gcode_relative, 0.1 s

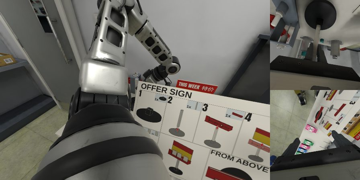R 404 10 355, 0 0 -100, 0 100 0, 110. L 236 493 138, -54 46 -71, -65 -76 -1, 15. Base. Head 71 36. Camera 69 83 434, 27 77 -58, 94 -33 0

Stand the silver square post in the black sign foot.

T2 G91 G1 X0.0 Y0.1 Z-0.8 A0.0 B0.0 C0.0 S0.0
